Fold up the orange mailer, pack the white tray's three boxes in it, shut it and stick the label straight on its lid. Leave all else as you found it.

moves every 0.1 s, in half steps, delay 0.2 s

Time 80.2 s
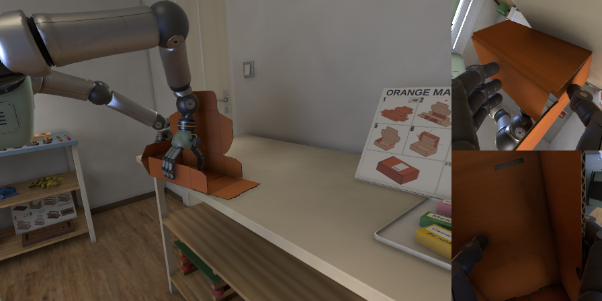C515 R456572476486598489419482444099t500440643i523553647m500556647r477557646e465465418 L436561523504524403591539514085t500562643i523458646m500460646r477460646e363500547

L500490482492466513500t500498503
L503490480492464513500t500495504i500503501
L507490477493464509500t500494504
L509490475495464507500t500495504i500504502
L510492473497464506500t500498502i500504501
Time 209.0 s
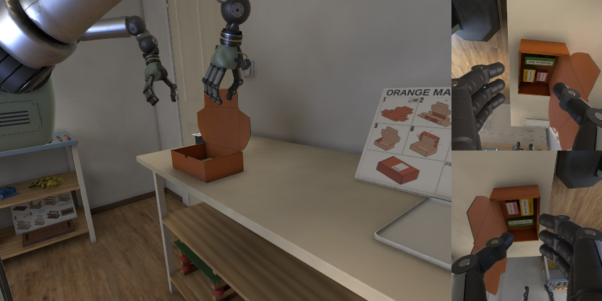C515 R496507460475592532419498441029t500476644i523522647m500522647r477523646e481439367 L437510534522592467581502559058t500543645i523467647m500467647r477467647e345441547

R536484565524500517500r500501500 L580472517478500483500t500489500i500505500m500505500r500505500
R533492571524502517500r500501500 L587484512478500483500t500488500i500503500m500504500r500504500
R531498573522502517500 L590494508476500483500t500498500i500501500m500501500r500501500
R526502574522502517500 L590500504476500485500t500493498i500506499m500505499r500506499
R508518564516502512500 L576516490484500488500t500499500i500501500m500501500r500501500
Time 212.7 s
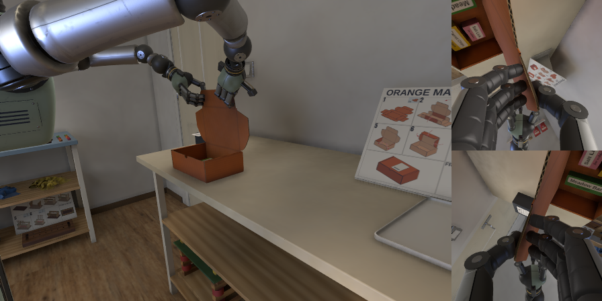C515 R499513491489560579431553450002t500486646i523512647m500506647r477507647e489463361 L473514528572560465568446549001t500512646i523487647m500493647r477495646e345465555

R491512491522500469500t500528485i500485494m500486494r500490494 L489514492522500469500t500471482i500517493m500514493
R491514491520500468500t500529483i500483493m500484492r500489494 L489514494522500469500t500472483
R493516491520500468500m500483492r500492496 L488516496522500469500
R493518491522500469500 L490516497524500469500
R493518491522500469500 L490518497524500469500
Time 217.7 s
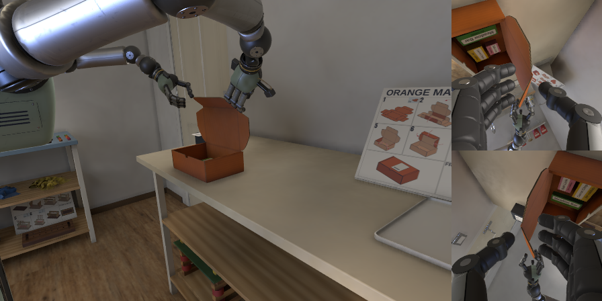C515 R509514469486564575428545448030t500475645i523523647m500523647r477523647e484465344 L455515545567565463573455552030t500525644i523477647m500477647r477477646e329467556

R517512506481500524500 L510510515485500524500
R517512506483500524500 L512510516485500524500
R517512506483500524500 L512512516485500524500
R517510506483500522500 L512512514485500524500
R516510504483502522500 L510512513483500524500
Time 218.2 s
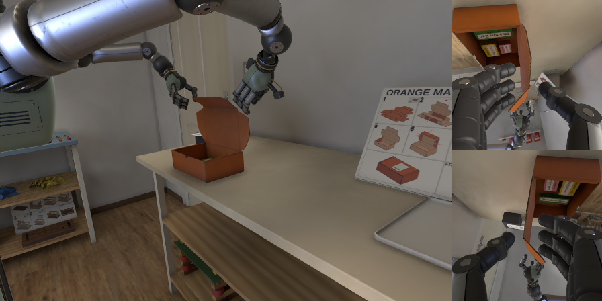C515 R514517471470571563421518442030t500475645i523523647m500523647r477523647e488461360 L458518550551571452580481557030t500525644i523477647m500477647r477477646e346462554

R516510504483502520500 L510510513485498522500
R510506503488500513500 L507504509492498515500
L502500502497500506500
R494496497500500500500 L494498497
hold
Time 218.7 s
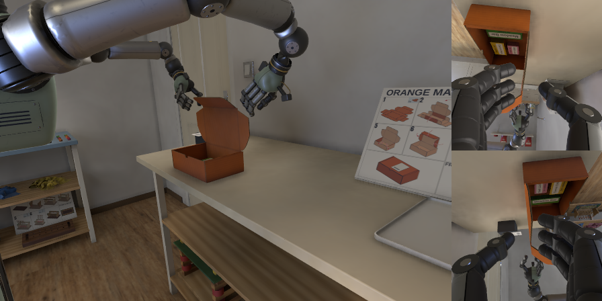C515 R519520472458573554419497442030t500475645i523523647m500523647r477523647e488458379 L461521554538573443581503559030t500525644i523477647m500477647r477477646e367458548

hold
hold
R500502502 L500502498
L500502498
hold
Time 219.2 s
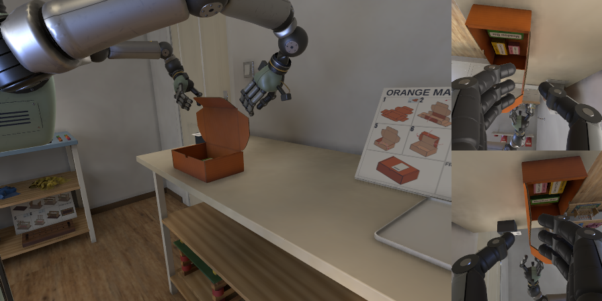C515 R518520472458573554419497442030t500475645i523523647m500523647r477523647e488458379 L461521553538573443581503559030t500525644i523477647m500477647r477477646e367458547

hold
R488502496502506498500 L495504489502500498500
R480506495502512498500 L496508483503500494500
R478510495503512496500 L498512482503500494500
R480510499503510496500 L502514482
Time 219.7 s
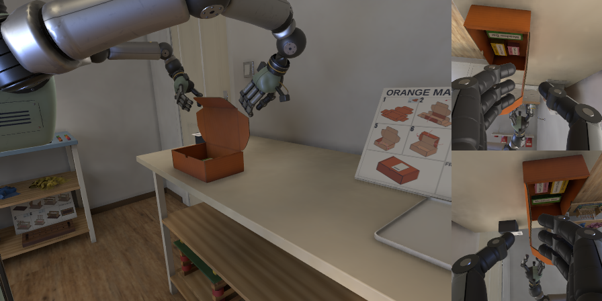C515 R517521472461573556417498444030t500475645i523523647m500523647r477523647e489459377 L461522552539573444581502559030t500525644i523477647m500477647r477477646e367459548

R483516510 L508518483
R485524518500502500500 L510520485
R482532526 L513526480
R480532526 L514530474
R486518516 L509518481
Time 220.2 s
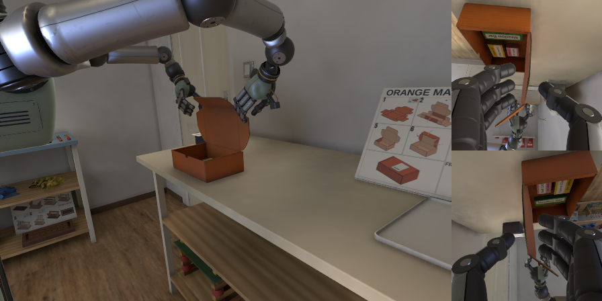C515 R512527476465573558414500449030t500475645i523523647m500523647r477523647e490465371 L464528547540573445581500558030t500525644i523477647m500477647r477477646e365464550

L501504492
hold
hold
hold
hold
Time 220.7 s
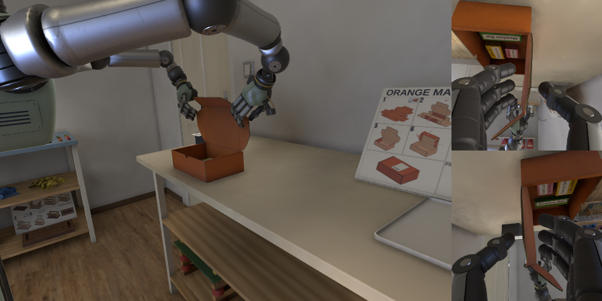C515 R511530478465573558414500449030t500475645i523523647m500523647r477523647e490466372 L465531545540573445581500558030t500525644i523477647m500477647r477477646e365466550

hold
R498498498
L496496497
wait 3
Rt500503500i500497500m500496500r500496500 L498500498t500498501i500504500m500504500r500503500
R496500499t500505500i500495500m500494500r500495500 L498502498t500496501i500505500m500505500r500504500
R496500501r500495500 L499502496i500505500m500505500r500504500
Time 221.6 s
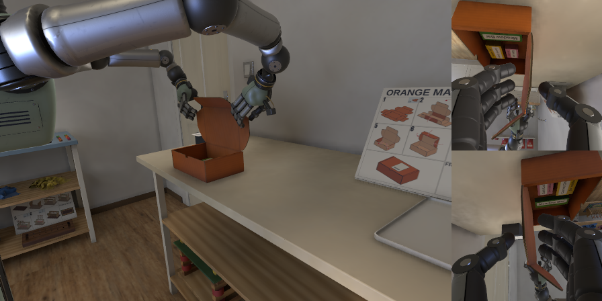C515 R511530478465573558414500449030t500475645i523523647m500523647r477523647e490466372 L465530545540573445581500558030t500525644i523477647m500477647r477477646e365465550

R496500501t500505500i500495500m500494500r500495500 Lt500495500i500505500m500505500r500504500
R496500501t500504500i500495500m500494500r500495500 L499500496t500494500i500505500m500505500r500504500
R496502499500504500500t500504500i500495500m500494500r500495500 L499502496500498500500t500494500i500505500m500505500r500504500
R494502499500516500500t500504500i500495500m500494500r500495500 L497502494500486500500t500494500i500506500m500505500r500504500
R493502495500526500500t500504500i500495500m500494500r500495500 L493502493500472500500t500494500i500506500m500505500r500505500
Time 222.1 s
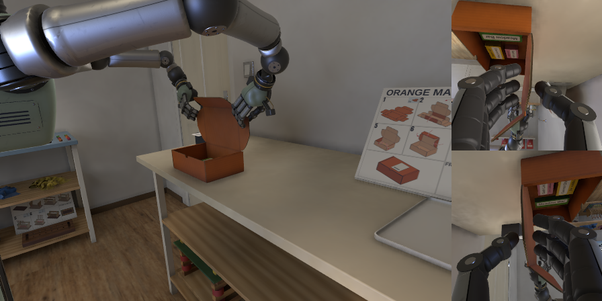C515 R511530479465573559414500449016t500481645i523516647m500514647r477515647e490467372 L466531545540573445581500559017t500519645i523484647m500484647r477483646e365466550

R487498492502532500500t500504500i500495500m500494500r500495500 L487500492500464500500t500494500i500506500m500505500
R485496494502534498500t500504500i500495500m500494499r500495500 L485496490500464498500t500494500i500506500m500505500r500505500
R485498494500534500500t500504500i500495500r500495500 L487496488500464498500t500500499i500506500m500506500r500505500
R485500494500534500500t500499500i500495500r500499500 L489498488500464500500m500506500r500502500
R486498496500532500500t500505498i500498499m500498499r500496498 L492498487500466500500t500489495i500505498m500505498r500505498
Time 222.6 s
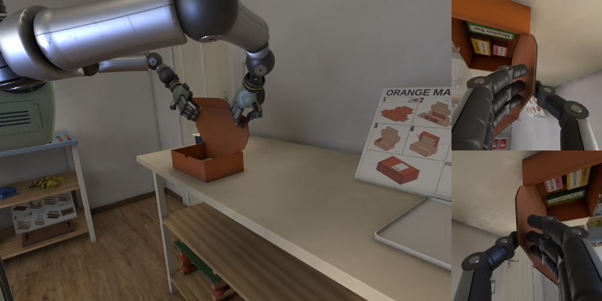C515 R509531478483573566403500474003t500485645i523509647m500506647r477509647e490471362 L464532543554573458562500579003t500512646i523492647m500491647r477488647e352471555

R484498496502532500500t500516493i500494497m500493497r500491496 L490498485500464500500t500476489i500509495m500508495r500509496
R482498498502534500500t500527486i500489494m500488494r500486493e498498488 L490496485498464500500t500468482i500512492m500512492r500513493e476502501
R482498498500534500500t500528484i500488494m500487494r500484493 L492496483498466498500t500472483i500510494r500514493
R484496500500534500500m500485492r500483492 L494498483500466498500t500474484m500515493r500515493
R484496502500534500500m500484492 L494498483500464500500
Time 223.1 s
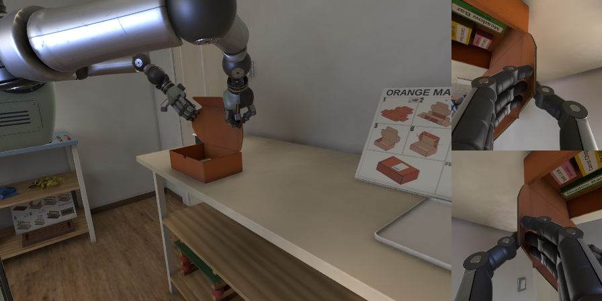C515 R505531477504573568400500505000t500489644i523501644m500504646r477508646e489472354 L462532540564573478532500595000t500509644i523498645m500494646r477489646e340475557

R483498504500532500500 L496498483500464500500t500474485
R483498504500534500500 L496498481500464500500
R483498504500534500500 L498498482498464500500
R483498506502532500500 L498498482498464500500
R483498506502532502500 L500498482500466500500
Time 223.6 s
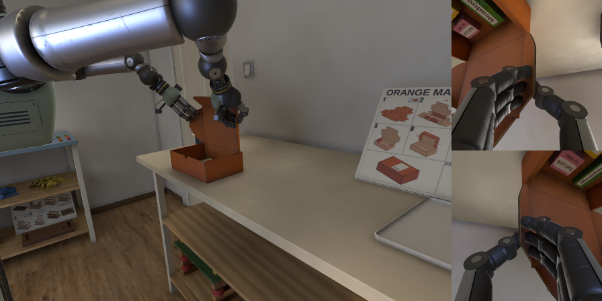C515 R502531478525573563407500537000t500489644i523501644m500504646r477507646e489471357 L461532536568573501499500600000t500509644i523498644m500494646r477490646e340475557

R485498506502530502500 L502498482498468500500
R485496508504528503500e503482551 L502498482496468497500e548484490
R483496510505528505500 L505498480494470497500
R482496512505528507500t500524486r500486494 L505496480492472497500
R484498514507524507500 L507498481490474497500
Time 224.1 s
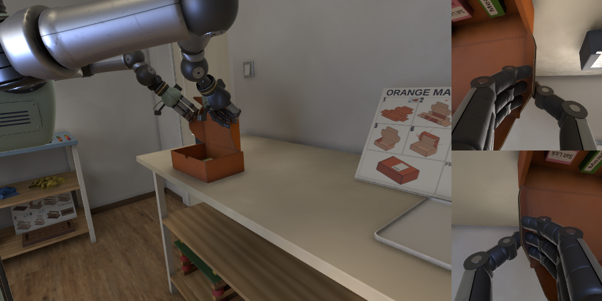C515 R499531479540573555421497561000t500489644i523502644m500504646r477506646e490468368 L462532532566573520468502595000t500509644i523498645m500494646r477490646e349472555

R486500514509522507500 L509500481491476495500
R486502512511520506500i500489494m500484492r500488494 L509502481491480491500t500475485i500512494
R480506499518506498500 L495506479494494481500
R474512486526490489500 L479512479502510472500
R473516478528482484500i500486493r500490495 L470516480507518467500i500515493
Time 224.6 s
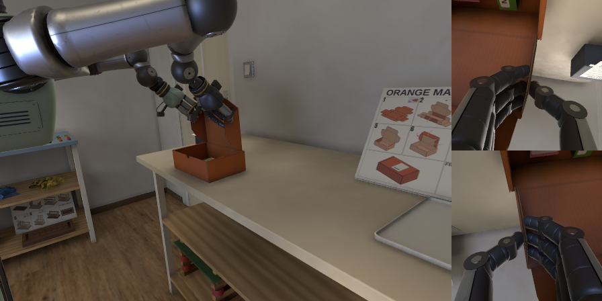C515 R496531483548570553436487576000t500489643i523504645m500504646r477504646e490467379 L464532528565570528449513585000t500509644i523496645m500494646r477492646e359471553

R473518478528480484500 L470518480507520467500
R476520481526480483500e481590388 L474518484506518471500
R480520481524482485500t500523488i500484492m500483491e471598399 L478518487508518473500t500476486i500516491m500515492e406572495
R482522481522482485500e465590417 L482518487508518473500e419580487
R482524483522480483500e463582432 L481522489510520471500e434568483
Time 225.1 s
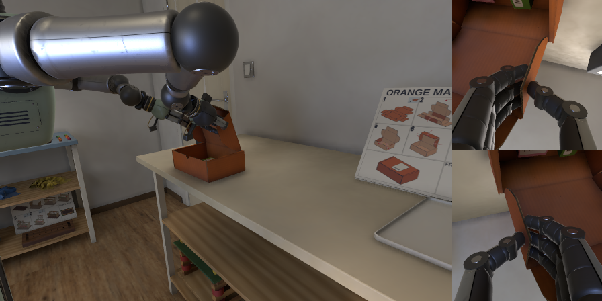C515 R489536478545546576422479559000t500490643i523505645m500504646r477505646e487489350 L457537523587546519469521593000t500508643i523495646m500494646r477492646e331490557

R482524483523482479500 L481522489512518469500
R480526485521488477500 L480524487516512470500
R479530489520494474500 L482526485518506472500t500477487i500516491
R479532491520496474500 L484528486520502474500
R479532491518498474500 L486530486520500474500
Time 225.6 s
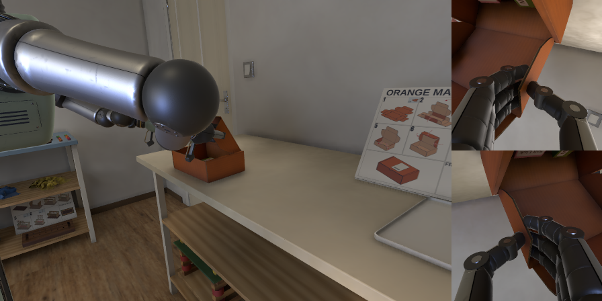C515 R484541474543522588413484546000t500490643i523504645m500505646r477506647e480507340 L451543520597522512484516597000t500508643i523495646m500493646r477491646e320505552

R479532491518498472500t500521489i500485491m500482490r500487493 L485530488520500472500
R481532493520498472500 L487530488520502472500
R483534494520498474500 L487532490520502474500t500478488i500518491m500517491r500514493
R484528496515498478500 L489528490515500478500
R490514499508498487500 L495514495510500487500
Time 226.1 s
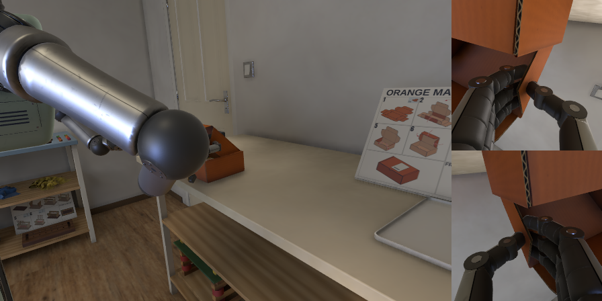C515 R481548471545499589411496545000t500490643i523504645m500505646r477506647e476519344 L448549518599499514486504599000t500507643i523494646m500493647r477491646e322517548

hold
hold
R494498499t500518491i500487492m500484491r500489494
Rt500508497i500494497m500493497r500495498 Lt500484492i500513493m500511494r500511494
R496500499t500499500i500500501m500501500r500501500 Lt500489496i500511495m500509496r500508496
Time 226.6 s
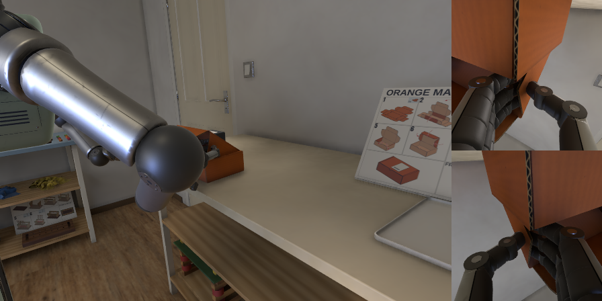C515 R480551470544491589411501545000t500490643i523504645m500505646r477506647e473525346 L447552517599491514486499599000t500507643i523494646m500493646r477491646e324523545

R496500499i500501500 Lt500493498i500509496m500507497r500507497
R496498497t500499500 Lt500495499i500508496m500506497r500505497
R496498497i500501499m500500499r500501499 Lt500496499i500507497m500505497r500504498
R496498497t500498500i500502500m500502500r500502500 Lm500506497
R495500493t500493500i500508500m500508499r500508499 Lt500496499r500503499
R486502470t500487501i500513501m500515500r500513500 Lr500502499
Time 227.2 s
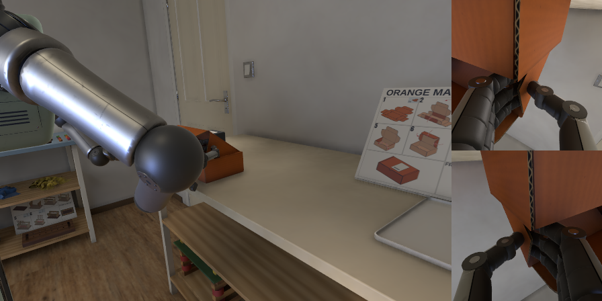C515 R480551470544491589410501544001t500488643i523506645m500507647r477508647e473525345 L447552517599491514486499599000t500509644i523494646m500492647r477490646e324523545

R481502445t500485501i500515501m500516500r500514500 Lt500497499m500505498
R497500435t500485501i500515501m500514500r500514500e494474457
R517498436t500486501i500513501m500513500r500512500e498464455
R531496438t500487500i500513500m500512500r500512500e496458453 Lr500502499
R536490442498500500500t500488500i500512500m500511500r500511500 Lm500504498
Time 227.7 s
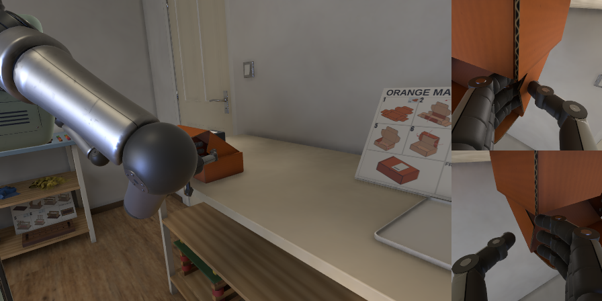C515 R478551460544491589410501544031t500474644i523521646m500522647r477522647e472522338 L447552517599490514486499599000t500509644i523494646m500492647r477490646e324523545

R528472470486494498500t500492500r500508500
R518454498474486499500t500496500
R515444512470484498500t500499500 Lt500497499i500506497
R515442512468484498500t500501500
R515442512468482500500m500501500
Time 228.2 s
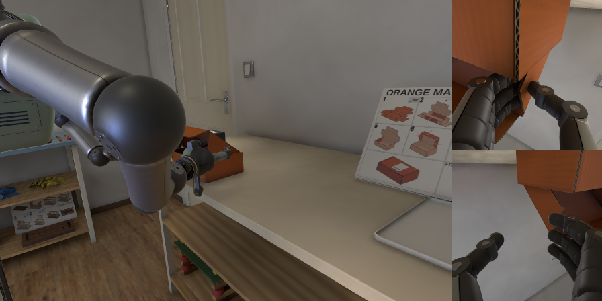C515 R486545451538502592408507538059t500460645i523536647m500536646r477536647e470500322 L448552517599490514486499599000t500510644i523494646m500492647r477490646e324523545

R512442514466482499500
R508448517466484499500t500501500
R503454521466484499500
R494460527466482499500
R487466535466482499500
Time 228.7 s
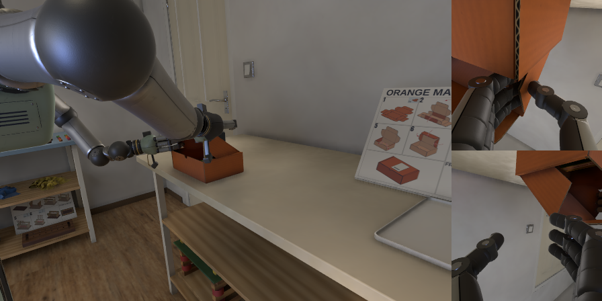C515 R488531455524530592403517520059t500461645i523537647m500537646r477537647e468486316 L448552517599490514486499599000t500510644i523494646m500492647r477490646e324523545

R480472542468484500500
R476474545466484497500
R473478547466482497500e560466597 Le500500500
R472480545466484499500
R468486544466484499500
